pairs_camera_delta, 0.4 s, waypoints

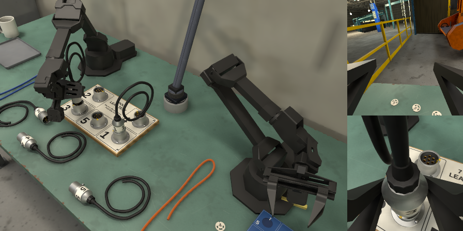R -370 -98 1093, 12 -5 99, 99 12 -12, 39. L 242 211 604, -43 66 -62, -88 -15 45, 66. Camera 794, 1 -73 -68

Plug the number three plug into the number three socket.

R: position x=-1 y=+4 z=+3 rotation rx=+3.0 ry=+0.0 rz=-0.9 grip=-5
